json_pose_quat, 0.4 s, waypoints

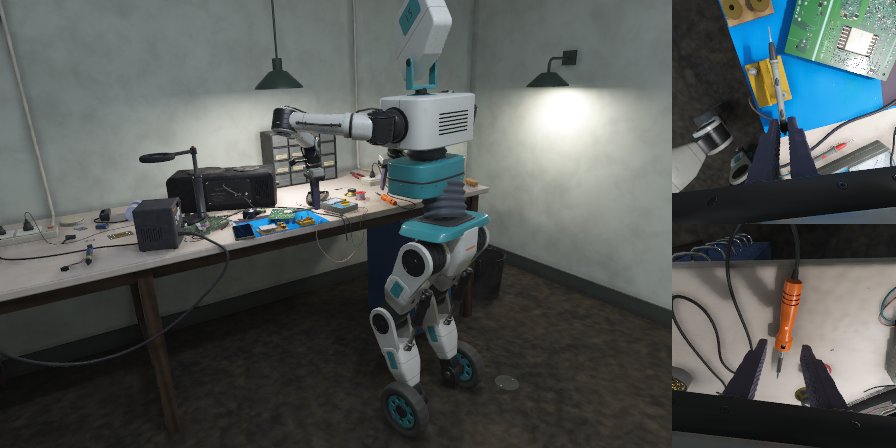R 425 -226 78, 36 -14 -92, 37 93 0, 46. L 462 178 64, 0 -3 -100, 94 -34 1, 12. Base. Camera -920 1299 566, 71 -63 -31, -67 -74 -4
{"right": {"position": [0.425, -0.226, 0.078], "rotation": [0.191, 0.185, 0.963, -0.036], "gripper": 0.046}, "left": {"position": [0.462, 0.178, 0.064], "rotation": [0.011, 0.817, 0.576, -0.007], "gripper": 0.012}, "base": [0.000, 0.000, 0.000]}

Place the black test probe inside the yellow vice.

{"right": {"position": [0.425, -0.227, 0.078]}, "left": {"position": [0.459, 0.191, 0.063], "rotation": [0.002, 0.778, 0.629, 0.000], "gripper": 0.000}}
